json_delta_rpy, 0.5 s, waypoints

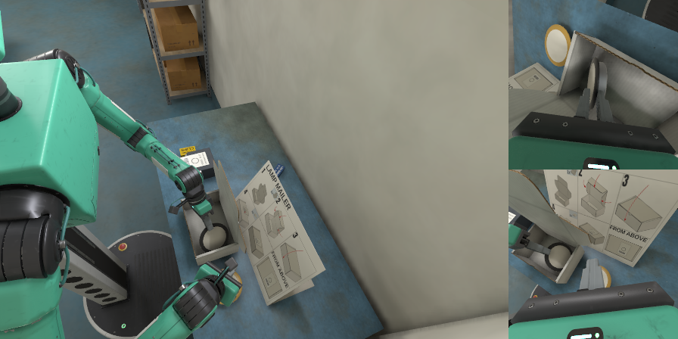R 443 -291 240, 50 45 -74, 66 -75 -1, 0. L 406 -80 105, 18 -47 -86, -30 81 -51, 13. Base. Camera 384 -505 1039, 22 55 -81, 96 -28 8

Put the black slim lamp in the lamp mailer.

{"right": {"position": {"x": 0.0, "y": 0.2, "z": -0.1}, "rotation": {"roll": -0.1, "pitch": 0.0, "yaw": 0.0}}, "left": {"position": {"x": -10.0, "y": 26.8, "z": -37.3}, "rotation": {"roll": 0.3, "pitch": 0.1, "yaw": 0.0}, "grip": 0.12}}
